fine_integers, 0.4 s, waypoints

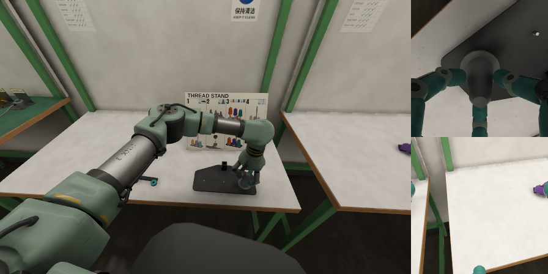R 461 -472 356, 94 -3 -34, -20 -86 -47, 142, tips 0 -82 147, 71 41 147, -71 41 147. L 503 -50 64, 0 0 -100, -8 100 0, 36, tips 0 26 147, 22 -13 147, -23 -13 147. Base. Head 15 40. Camera 107 19 592, 73 20 -65, 26 -97 0
46086,-47233,35596,-22765,6557,-16074,14210,0,-8185,14667,7073,4082,14673,-7072,4082,14673,50345,-4956,6395,-1250,31383,15,3555,0,2579,14652,2211,-1251,14692,-2284,-1270,14699,0,0,0,2593,7038

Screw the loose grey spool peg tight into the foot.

46092,-47219,35594,-22770,6553,-16076,14210,0,-8180,14669,7068,4079,14675,-7068,4079,14675,50385,-4899,6469,-17035,26400,-61,3525,0,2588,14650,2221,-1263,14690,-2276,-1258,14703,0,0,0,2593,7038
